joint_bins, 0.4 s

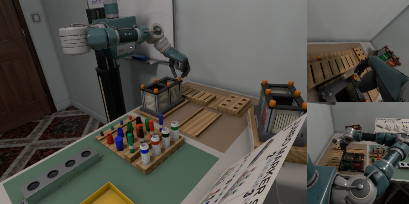R joints 100 42 -98 118 68 -59 50, 501 -1 153, 1 0 -100, 82 58 1, 18, tips 16 30 125, 24 63 125, 6 63 125, -10 43 57, -22 41 52. Torso joints 648. Base. Camera 1055 -723 490, -64 62 -46, 72 69 -8

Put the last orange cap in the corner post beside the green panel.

133 97 132 132 117 103 179 66 127 128 128 128 128 128 128 128 128 128 127 132 128 127 130 129 128 128 128
